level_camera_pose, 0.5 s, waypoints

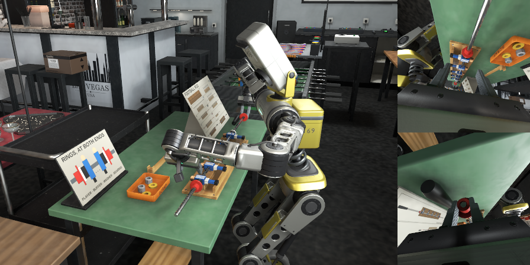R 271 695 1965, -21 76 -61, 94 -1 -33, 26. L -32 569 1063, 21 77 61, -94 0 33, 60. Base. Camera 740, 0 38 93, 100 0 0
R568674741479576439594499467026 L492642516521577561406500533060 B500500500

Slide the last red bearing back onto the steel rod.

R552674698479576439594499467000
